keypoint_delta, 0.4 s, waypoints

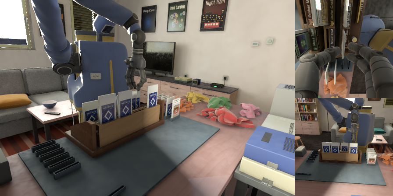R -56 218 967, -3 100 4, -75 -5 66, 15, tips 0 -19 176, 15 19 177, -15 18 177. Base. Camera 436, 1 28 96, 100 -4 0

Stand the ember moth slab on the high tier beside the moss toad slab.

R546459549498499501521503481t500507497i500494498m500495498 B500500500
